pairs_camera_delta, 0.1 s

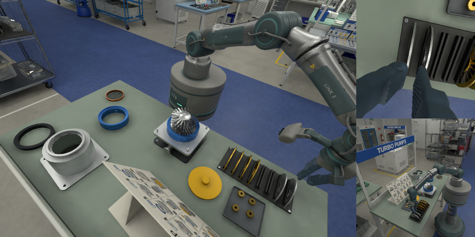R 445 207 586, -8 66 75, -76 -53 38, 13. Base. Camera 647, 10 -72 -69

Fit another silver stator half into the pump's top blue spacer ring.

position x=+20 y=+21 z=+1 rotation rx=-3.4 ry=-3.9 rz=-2.9 | base forward=+0 left=+0 turn_left=+0.0
